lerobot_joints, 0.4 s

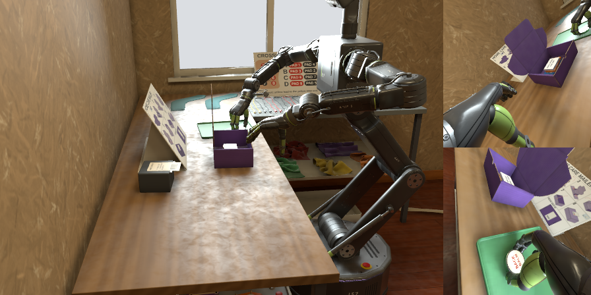R joints 55 71 -83 109 71 -32 -2, 427 -267 780, 1 -1 -100, 73 68 0, 47, tips 16 15 124, 23 77 125, 6 78 125, -10 40 63, -21 40 57. L joints 108 96 -120 115 106 -31 -30, 421 360 920, 21 -14 -97, -79 56 -25, 96, tips 15 13 123, 21 -105 124, 4 -106 125, -13 -107 121, -28 -104 102. Torso joints 395. Base. Camera 700 1738 1447, -8 -93 -36, -100 10 -2
{"right_j1.pos": 55.2, "right_j2.pos": 70.9, "right_j3.pos": -83.1, "right_j4.pos": 109.2, "right_j5.pos": 70.6, "right_j6.pos": -32.4, "right_j7.pos": -2.3, "right_grip.pos": 49, "right_thumb_x.pos": 15.5, "right_thumb_y.pos": 15.5, "right_thumb_z.pos": 124.2, "right_index_x.pos": 23.5, "right_index_y.pos": 76.9, "right_index_z.pos": 125.4, "right_middle_x.pos": 6.2, "right_middle_y.pos": 77.9, "right_middle_z.pos": 125.3, "right_ring_x.pos": -9.8, "right_ring_y.pos": 40.0, "right_ring_z.pos": 62.5, "right_little_x.pos": -21.3, "right_little_y.pos": 39.6, "right_little_z.pos": 56.6, "left_j1.pos": 108.1, "left_j2.pos": 95.9, "left_j3.pos": -120.3, "left_j4.pos": 114.7, "left_j5.pos": 106.4, "left_j6.pos": -31.0, "left_j7.pos": -30.4, "left_grip.pos": 100, "left_thumb_x.pos": 15.2, "left_thumb_y.pos": 12.6, "left_thumb_z.pos": 122.8, "left_index_x.pos": 21.2, "left_index_y.pos": -105.4, "left_index_z.pos": 124.3, "left_middle_x.pos": 4.1, "left_middle_y.pos": -106.4, "left_middle_z.pos": 125.3, "left_ring_x.pos": -12.8, "left_ring_y.pos": -106.6, "left_ring_z.pos": 121.3, "left_little_x.pos": -28.2, "left_little_y.pos": -104.2, "left_little_z.pos": 102.3, "t1.pos": 394.6, "forward.pos": 0.0, "left.pos": 0.0, "turn_left.pos": 0.0}

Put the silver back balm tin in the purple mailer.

{"right_j1.pos": 55.8, "right_j2.pos": 71.4, "right_j3.pos": -82.7, "right_j4.pos": 110.1, "right_j5.pos": 70.9, "right_j6.pos": -33.3, "right_j7.pos": -2.0, "right_grip.pos": 33, "right_thumb_x.pos": 16.6, "right_thumb_y.pos": 33.2, "right_thumb_z.pos": 121.2, "right_index_x.pos": 22.7, "right_index_y.pos": 67.9, "right_index_z.pos": 124.3, "right_middle_x.pos": 6.1, "right_middle_y.pos": 67.0, "right_middle_z.pos": 123.3, "right_ring_x.pos": -9.7, "right_ring_y.pos": 41.1, "right_ring_z.pos": 57.5, "right_little_x.pos": -20.9, "right_little_y.pos": 40.4, "right_little_z.pos": 53.3, "left_j1.pos": 108.1, "left_j2.pos": 96.0, "left_j3.pos": -120.3, "left_j4.pos": 114.7, "left_j5.pos": 106.4, "left_j6.pos": -31.0, "left_j7.pos": -30.4, "left_grip.pos": 100, "left_thumb_x.pos": 14.4, "left_thumb_y.pos": 12.8, "left_thumb_z.pos": 123.2, "left_index_x.pos": 21.1, "left_index_y.pos": -104.7, "left_index_z.pos": 124.9, "left_middle_x.pos": 4.0, "left_middle_y.pos": -106.4, "left_middle_z.pos": 125.1, "left_ring_x.pos": -13.5, "left_ring_y.pos": -106.5, "left_ring_z.pos": 121.3, "left_little_x.pos": -27.6, "left_little_y.pos": -103.6, "left_little_z.pos": 102.7, "t1.pos": 394.6, "forward.pos": -0.1, "left.pos": 0.1, "turn_left.pos": 0.0}
